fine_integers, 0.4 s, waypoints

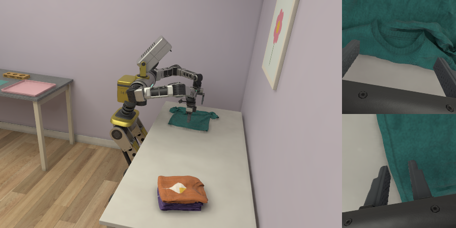R 407 31 845, 0 0 -100, 5 100 0, 28. L 421 286 898, 0 -1 -100, -100 -1 0, 109. Base. Camera 530 -1844 1735, -13 90 -41, 98 18 8
40706,3129,84531,842,31394,-10,2794,42119,28646,89846,22240,-22095,74,10931,0,0,0

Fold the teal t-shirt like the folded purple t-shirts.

40639,3125,79519,1132,31387,-25,2794,42144,28645,89834,22235,-22096,73,10931,-9,0,1
